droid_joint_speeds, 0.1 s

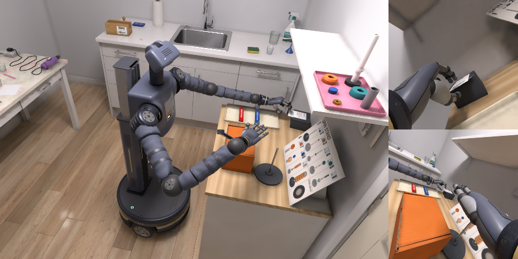R joints 59 44 -39 100 100 -58 -19, 561 -97 217, 10 52 -85, 44 74 50, 27, tips 56 104 74, 27 143 97, 4 148 108, -18 145 97, -40 123 85. L joints 46 44 -36 55 0 8 55, 783 443 84, 82 -6 -57, -57 4 -82, 32, tips 15 -24 124, 23 -70 125, 6 -71 125, -10 -40 66, -21 -39 60. Torso joints 557. Base. Camera 509 -1111 1079, -17 75 -64, 96 26 6

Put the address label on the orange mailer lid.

[0.00, 0.00, 0.00, 0.00, 0.00, 0.00, 0.00, 0.71, 0.000, 0.000, 0.000, 0.000, 0.000, 0.000, 0.000, 0.000, 0.000, 0.000, 0.000, 0.000, 0.000, 0.000, 0.000, 0.20, -0.13, -0.12, -0.29, -0.03, 0.10, 0.02, 0.67, 0.000, 0.000, 0.000, 0.000, 0.000, 0.000, 0.000, 0.000, 0.000, 0.000, 0.000, 0.000, 0.000, 0.000, 0.000, 0.000, 0.000, 0.000, 0.00]
